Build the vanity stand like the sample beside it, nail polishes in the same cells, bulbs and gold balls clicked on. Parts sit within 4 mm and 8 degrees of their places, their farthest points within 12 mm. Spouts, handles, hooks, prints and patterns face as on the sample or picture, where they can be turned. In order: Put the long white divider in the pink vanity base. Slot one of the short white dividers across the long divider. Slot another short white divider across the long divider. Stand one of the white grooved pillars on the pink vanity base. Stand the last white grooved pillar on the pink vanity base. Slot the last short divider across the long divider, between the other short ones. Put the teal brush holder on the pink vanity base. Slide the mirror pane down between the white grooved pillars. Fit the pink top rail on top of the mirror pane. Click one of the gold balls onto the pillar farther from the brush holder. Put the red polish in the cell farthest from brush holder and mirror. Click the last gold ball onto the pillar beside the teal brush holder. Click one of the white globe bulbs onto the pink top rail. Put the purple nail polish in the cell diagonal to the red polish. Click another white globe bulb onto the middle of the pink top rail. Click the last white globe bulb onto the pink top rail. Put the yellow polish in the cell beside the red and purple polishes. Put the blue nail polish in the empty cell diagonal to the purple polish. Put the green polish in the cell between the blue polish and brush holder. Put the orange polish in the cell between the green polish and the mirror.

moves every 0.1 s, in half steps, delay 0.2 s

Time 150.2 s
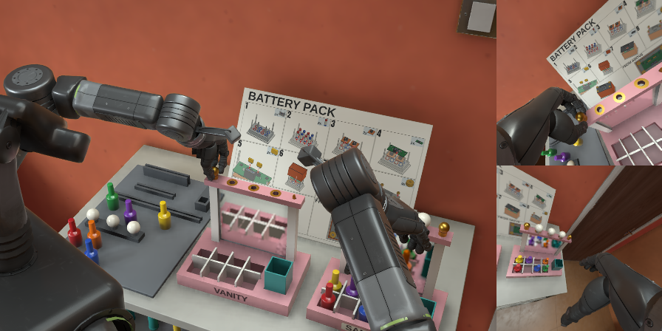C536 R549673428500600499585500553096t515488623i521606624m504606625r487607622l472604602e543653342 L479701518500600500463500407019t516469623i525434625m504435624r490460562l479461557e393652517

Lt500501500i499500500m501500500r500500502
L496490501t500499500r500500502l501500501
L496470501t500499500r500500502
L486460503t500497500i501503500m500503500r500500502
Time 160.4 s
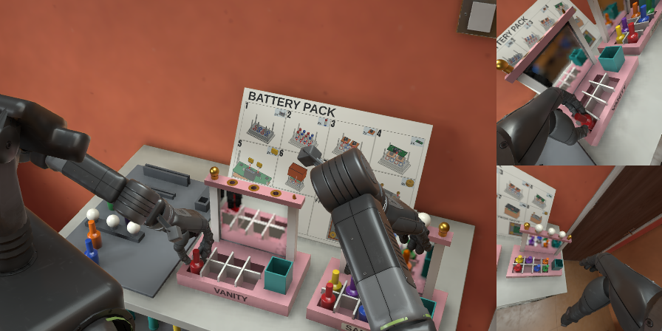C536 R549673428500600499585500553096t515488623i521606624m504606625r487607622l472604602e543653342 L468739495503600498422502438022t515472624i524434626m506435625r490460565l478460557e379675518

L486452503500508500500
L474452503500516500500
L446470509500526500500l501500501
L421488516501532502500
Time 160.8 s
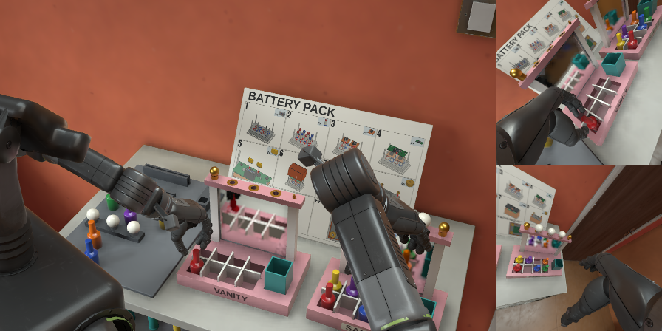C536 R549673428500600499585500553096t515488623i521606624m504606625r487607622l472604602e543653342 L467732495503600498420502441026t514474624i524433626m506432625r490460566l478461559e377671518

L401500521501534502500
L393500522500534500500
L389500521500532500500
L389496521501528502500
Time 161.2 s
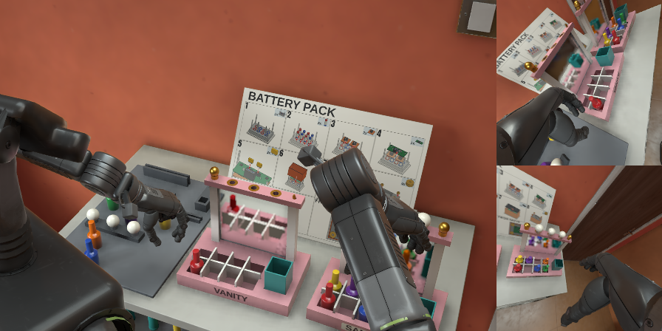C536 R549673428500600499585500553096t515488623i521606624m504606625r487607622l472604602e543653342 L451729499502600498409501459027t514474624i524432626m506432625r490460566l479461559e357667515

L390494521501528502500
L391494522501528502500
L389494523503528501500
L391498522503530501500e419498412
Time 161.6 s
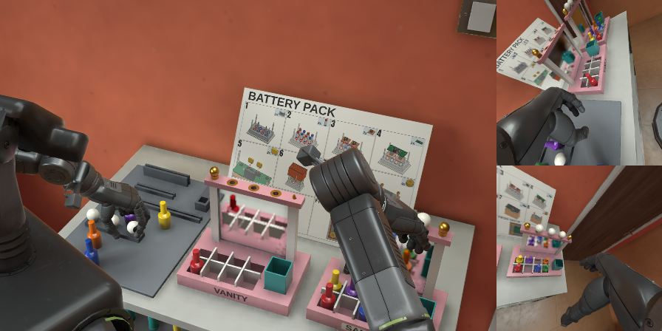C536 R549673428500600499585500553096t515488623i521606624m504606625r487607622l472604602e543653342 L429729503501600498402501478027t514474624i524432626m506432625r490460566l479461559e330665501

L391506522501532502500e439504420
L397520520500534500500e454508432
L412540517501536502500
L431560514503536501500
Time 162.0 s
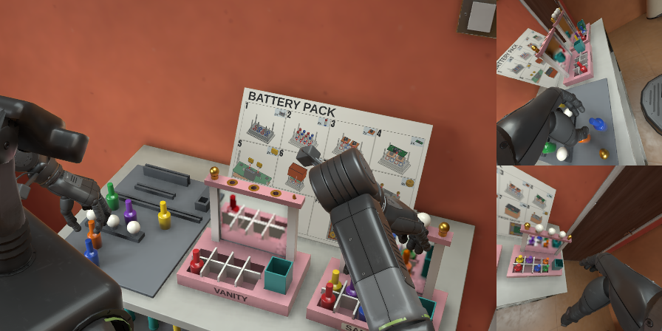C536 R549673428500600500585500553096t515488623i521606624m504606625r487607622l472604602e543653342 L406729508501600499400501498027t514474624i524432626m506432625r490460566l479461559e314664483

L458562509501526502500
L482552504501514502500
L496528501
L500510500
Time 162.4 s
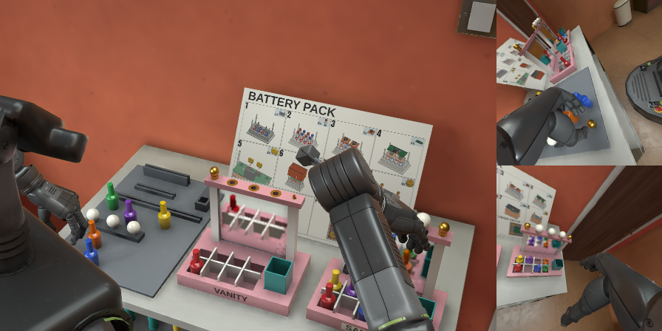C536 R549673428500600499585500553096t515488623i521606624m504606625r487607622l472604602e543653342 L394741510500600499402500518027t514474624i524432626m506432625r490460566l479461559e311665478

hold
hold
hold
hold
hold
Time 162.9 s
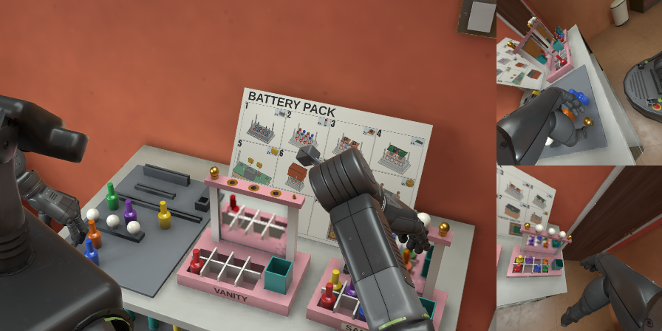C536 R549673428500600499585500553096t515488623i521606624m504606625r487607622l472604602e543653342 L394743510500600500402500519027t514474624i524432626m506432625r490460566l479461559e312664479

L506498500
hold
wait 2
L500512500
L500526500
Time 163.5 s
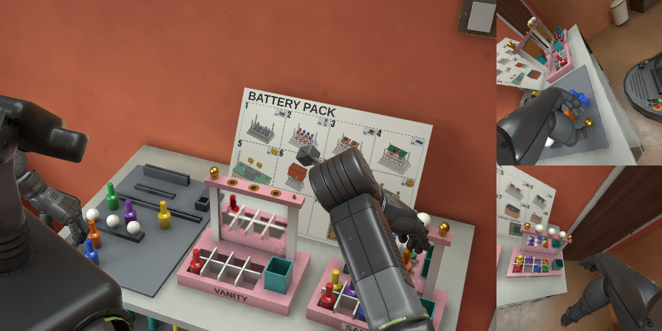C536 R549673428500600499585500553096t515488623i521606624m504606625r487607622l472604602e543653342 L394743510500600500402500519027t514474624i524432626m506432625r490460566l479461559e312664480

L500532500
L500528500
L502516499
L502506499
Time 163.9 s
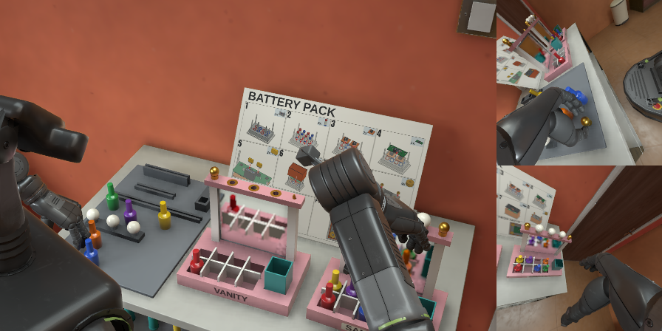C536 R549673428500600499585500553096t515488623i521606624m504606625r487607622l472604602e543653342 L394747510500600500402500519027t514474624i524432626m506432625r490460566l479461559e313664482

hold
Lt501497500i500503500m500502500
Lt501495500i500506500m500504500
hold
